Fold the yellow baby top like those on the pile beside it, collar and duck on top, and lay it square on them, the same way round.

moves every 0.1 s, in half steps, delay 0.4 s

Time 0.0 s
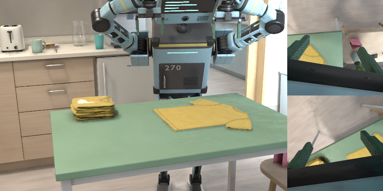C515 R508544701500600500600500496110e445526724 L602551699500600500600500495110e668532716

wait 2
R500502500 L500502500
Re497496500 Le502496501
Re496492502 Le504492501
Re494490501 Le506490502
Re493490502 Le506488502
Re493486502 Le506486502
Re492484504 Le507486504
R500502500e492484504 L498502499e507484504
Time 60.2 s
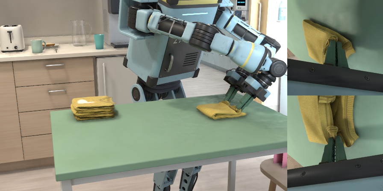C515 R594611598437578500573559533013e558538600 L585611621446578468580560509011e658564704

R507500501502502491500 L509500502502498491500
R509500502502502491506 L509500502503498490506
R509500502503502490500 L510498500505498488500
R510500503504504485505 L509498502503498487505
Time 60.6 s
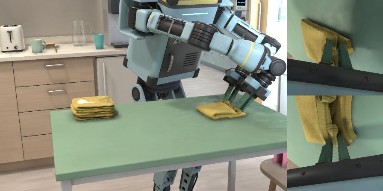C515 R595611598441581501576555534019e556537597 L586611622450580468582556511019e658563703

R513498503506504484500 L512498502504496485500
R515498504505504481505 L515498504507496482505
R516498506505504481500 L516498506507496479500
R516496503507504479503 L516496506505496478503
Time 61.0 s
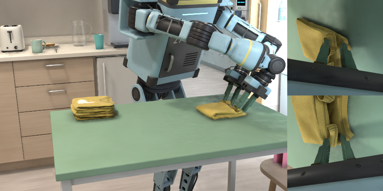C515 R597611598447585504581549534030e553535595 L588611622457585469586549513030e658561701

R515496504507504479500 L515494504507494479500
R513492503507504479500 L513490503507494479500
R512490505507504479500 L512488505507496479500
R510486503505504481504 L510486503505496481504
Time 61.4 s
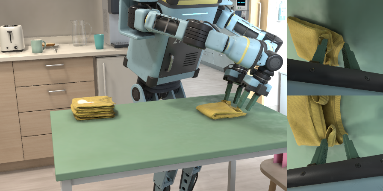C515 R600610599460591509588536532038e549534590 L591610623470591471592536518038e658559698

R506488502504504483500e472486477 L504486501506496484500e494478469
R500490500506504484500 L500488500506496484500
R494492498504504485500 L496490499504498485500
R488492495505502488500 L491492498503498487500
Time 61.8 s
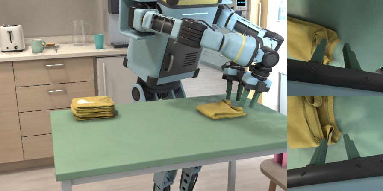C515 R603608600475596514593520531042e543532585 L594608624485596475595520522042e657555692

R485494496503502490500 L488494495505498488500
R485496496503502490500 L487494494503498490500
R484496494502502491500 L485496496502498491500
R485496496502502494500 L487496497502498494500
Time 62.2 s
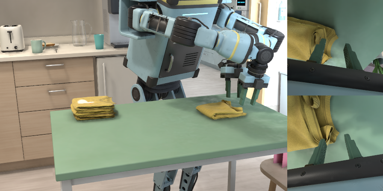C515 R603606600486598517595508529042e536530580 L594606624497597477596509525042e655552686

R493498499
R497500500501500498500
hold
R500500500
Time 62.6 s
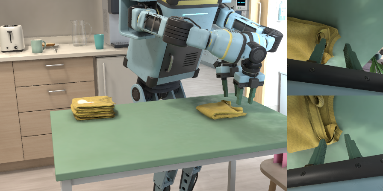C515 R599605599494598519596501527042e529530577 L591605623505598479596501526042e651551680

hold
R496500499503500497500 L494500498501500496500
R490498500504502493500 L491498495502498491500
R484498497505502491500 L486496491502498488500
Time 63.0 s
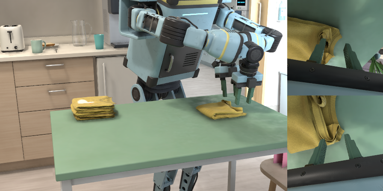C515 R599604599495598520596500527042e528530576 L591604623505598480596500527042e650551680

R483496496505504488500 L485496490501496486500
R483498496507504485500 L483496489503496484500
R483498496508504484500 L483496489501496483500
R481500495508504484500 L485498490502496481500
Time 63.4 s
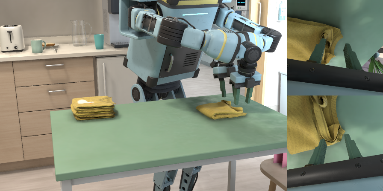C515 R597604598499598522596495526042e523530575 L589604622511598481596495528042e647551677

R483500496507504482500 L484500492502496481500
R484504497507504482500 L482504493504496483500e460486467
R484506497506504484500 L485506496504496485500e461482468
R487512497504504485500 L487510497504496485500e463484472
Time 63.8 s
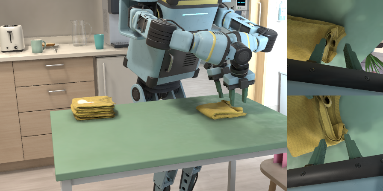C515 R593604597511596527596482522042e512532572 L585604620524596483593482531042e639549669

R490516497503502487500 L490516497503496487500e465488476
R491514498503502490500 L493514496503498490500
R494512498504502493500 L496512499502498491500
R498510499502502494500 L497510500
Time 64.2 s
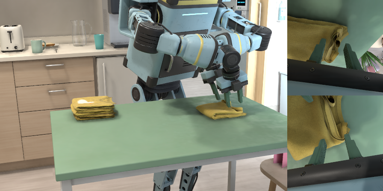C515 R590605597524592530594470518042e502534571 L582605619536592486590470533042e631546663

R502508501 L502508501
R503508503500500500500 L503506503
R506508502 L504508501
R507508501 L504508501
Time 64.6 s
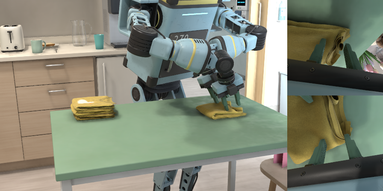C515 R588608596530590532592463516042e498537571 L581608618542590488587464534042e626546660

R507508501 L506508502
R507506501 L509506502
R509504502 L510504503
R512502505 L512504505
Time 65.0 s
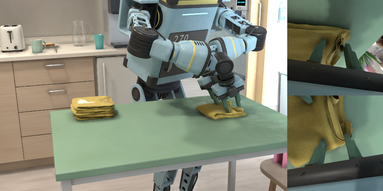C515 R589609597530590532592463516042e499538571 L582609618542590488587464534042e627547661

R515502504 L513502503
R517502504 L515502504
R517502504 L519502505
R519502505 L521502507
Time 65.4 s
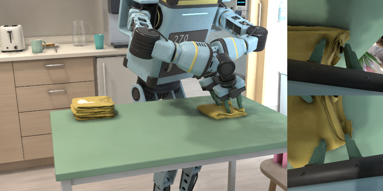C515 R591610597530590532592464516042e501538571 L584610619542590488587464534042e629547662

R521502507 L521500507
R521504507 L521502507
R521504507 L522502505
R522504505 L523502506
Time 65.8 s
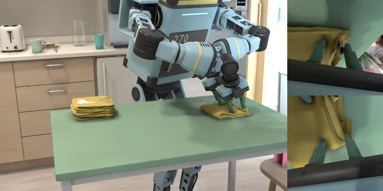C515 R595610598530590532592464516042e505539572 L587611620542590488587464534042e632547663

R523504506 L523502506
R523504506 L523504506
R523504506 L523504506e516492508
R522504508 L522502505
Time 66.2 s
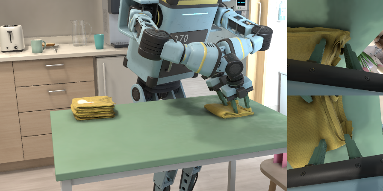C515 R600611599530590532592464516042e509540573 L592611621542590488587464534042e636547666

R521504507 L522500505
R521500507498498506500 L521498507499502504500
R520496504497498510500 L519492505497502510500
R519490505495498512500e542480509 L517488504497502513500
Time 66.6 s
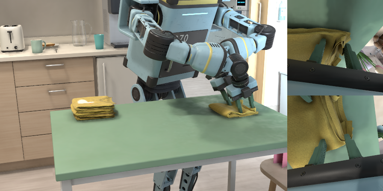C515 R605611601530590532592464516042e514541574 L597612623542590488587464534042e640545668

R512484502494496513500 L510484503496504515500
R500480497493496515500 L499482502497504516500
R488482495492496516500 L489484501499504517500
R482484493492496516500 L480486499499504517500
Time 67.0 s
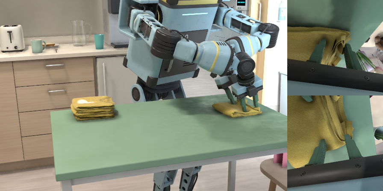C515 R609610602524592531594470518042e522539576 L601610624536592486589470533042e646544673

R479488491493496515500 L474488500499504517500
R478492492494496513500 L476494501499504517500
R479496493494498513500 L480498499499504514500e505518512
R482500493495498512500 L481502498498502512500
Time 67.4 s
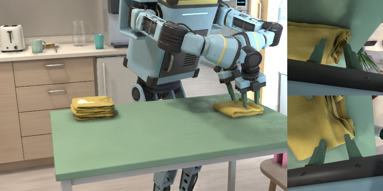C515 R607607601512596526596482523042e527534577 L599607624524596484594482531042e650544676

R484502494497498510500 L481502498497502510500
R484502494498498509500 L484502494496502507500
R485506496499498507500 L485506496498502506500
R487506497498498506500 L487506494498502506500
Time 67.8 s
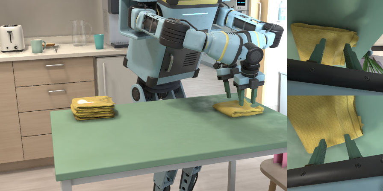C515 R603606600502598522596493525042e528532577 L595606624513598482596493528042e651547678

R488506498498500506500 L491506495498500506500
L494504498
hold
hold
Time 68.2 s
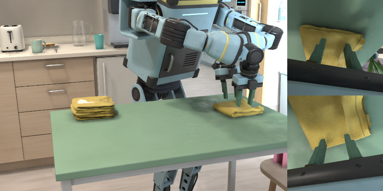C515 R599607599496598520596498527042e528531577 L591607623507598480596498527042e651548679

L500500500
L500500500500502500500
R494496498500502500500 L501498498500504500500
R490492497499506502500 L501498498501506498500
R485488496499512502500 L501496498501508498500
